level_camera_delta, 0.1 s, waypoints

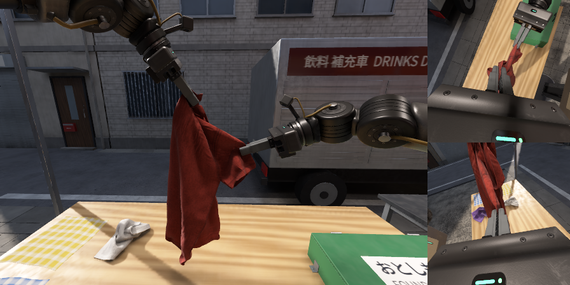R 82 120 400, -91 37 20, 21 0 98, 3. L -51 -8 413, 54 79 29, 13 26 -96, 5. Base. Head 0 14. Camera 1381, 0 24 97, 100 0 0

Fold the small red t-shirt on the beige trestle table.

R533446501495502478502 L499500499500500500495 B500500500 E500501
